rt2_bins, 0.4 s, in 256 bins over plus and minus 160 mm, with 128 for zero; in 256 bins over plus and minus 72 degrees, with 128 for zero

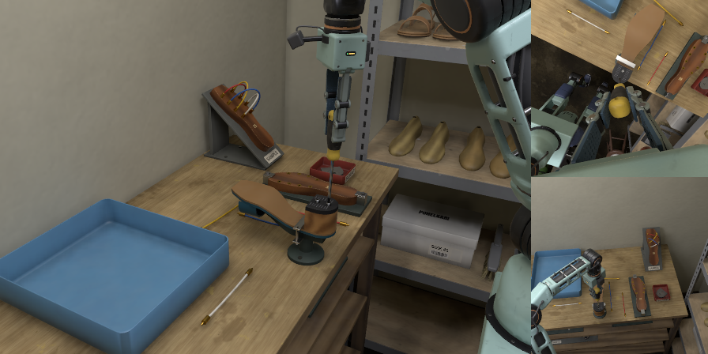R 430 -173 314, 0 1 -100, 67 -75 0, 31. Base. Camera 127 677 657, 42 -79 -45, -88 -47 0

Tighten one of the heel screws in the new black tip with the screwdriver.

0 128 129 129 128 128 81 216 128 128 128
